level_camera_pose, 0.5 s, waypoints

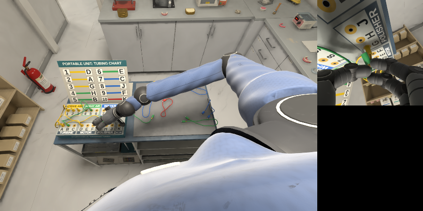R -339 782 377, -73 67 8, -40 -33 -86, 0, tips 0 -9 158, 15 9 160, -15 5 160. Base. Head -25 58. Camera 899, 0 85 52, 100 0 0
R415695344427567508460467414000t500500500i500500500m500500500 B500500500 E500500

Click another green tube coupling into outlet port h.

R415697344426567509460467414000t500505498i500496498m500496498 E501500
